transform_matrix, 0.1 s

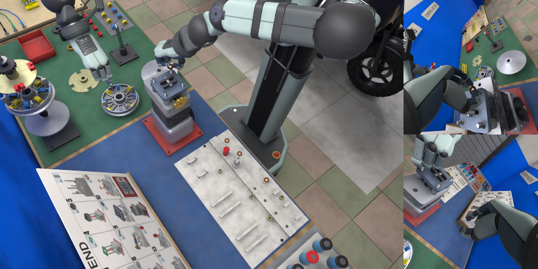R 615 -78 295, -1 0 -100, 0 100 0, 11, tips 13 23 105, 13 56 106, 5 37 63, -8 33 56. L 447 -32 266, 0 -1 -100, -50 87 -1, 6, tips 15 -25 90, 16 -50 91, 5 -38 54, -8 -35 48. Base. Camera 723 452 880, -31 -37 -88, -80 59 4
right matrix: -1.000 -0.003 -0.005 0.615 -0.003 1.000 -0.004 -0.078 0.005 -0.004 -1.000 0.295; gripper: 0.011; thumb: 0.013 0.023 0.105; index: 0.013 0.056 0.106; middle: 0.005 0.037 0.063; ring: -0.008 0.033 0.056
left matrix: -0.865 -0.502 0.003 0.447 -0.502 0.865 -0.009 -0.032 0.002 -0.009 -1.000 0.266; gripper: 0.006; thumb: 0.015 -0.025 0.090; index: 0.016 -0.050 0.091; middle: 0.005 -0.038 0.054; ring: -0.008 -0.035 0.048
base: 0.000 0.000 0.000

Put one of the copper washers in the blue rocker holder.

right matrix: -1.000 -0.003 -0.006 0.615 -0.003 1.000 -0.004 -0.078 0.006 -0.004 -1.000 0.295; gripper: 0.010; index: 0.012 0.056 0.106; middle: 0.005 0.037 0.062; ring: -0.008 0.033 0.055
left matrix: -0.869 -0.496 0.009 0.446 -0.496 0.869 -0.010 -0.030 -0.003 -0.013 -1.000 0.257; gripper: 0.000; thumb: 0.015 -0.028 0.089; index: 0.016 -0.047 0.090
